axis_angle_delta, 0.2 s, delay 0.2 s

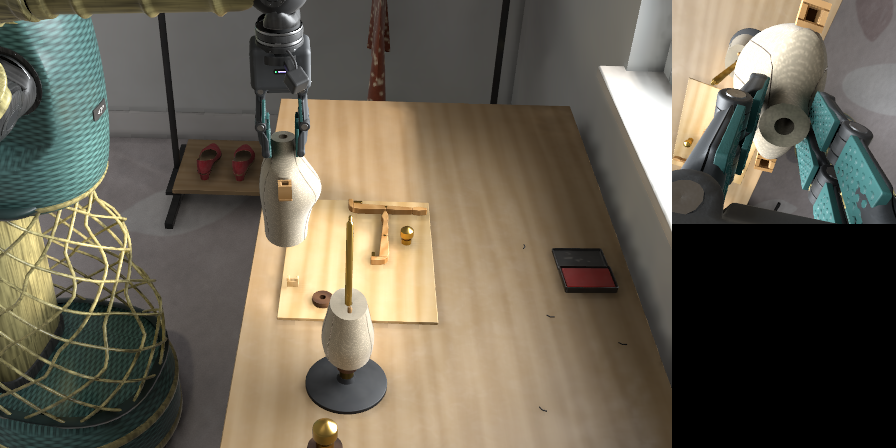R 751 -534 557, 1 0 -100, -97 -26 -1, 34. Base. Camera 1039 -1628 1220, -15 80 -58, 98 20 1

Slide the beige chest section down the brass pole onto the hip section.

position: 6.5 6.3 -0.3; rotation: 0.95 0.01 0.30 1.6; gripper: 2.5
base: 0.0 0.0 0.0
